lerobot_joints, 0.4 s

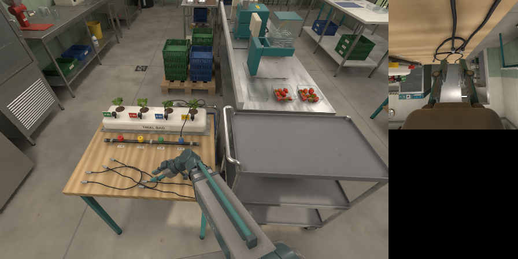R joints -13 70 25 8 54 -60 89, 533 273 65, 14 75 -65, -98 18 0, 27. Torso joints 691. Base. Camera 35 158 882, 69 -11 -72, -15 -99 0
{"j1.pos": -12.8, "j2.pos": 70.1, "j3.pos": 25.4, "j4.pos": 8.0, "j5.pos": 54.1, "j6.pos": -59.9, "j7.pos": 88.8, "grip.pos": 28, "t1.pos": 690.6, "forward.pos": 0.0, "left.pos": 0.0, "turn_left.pos": 0.0}

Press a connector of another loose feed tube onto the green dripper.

{"j1.pos": -16.6, "j2.pos": 68.7, "j3.pos": 34.5, "j4.pos": 17.3, "j5.pos": 54.8, "j6.pos": -55.3, "j7.pos": 90.6, "grip.pos": 20, "t1.pos": 690.5, "forward.pos": 0.0, "left.pos": 0.2, "turn_left.pos": 0.0}
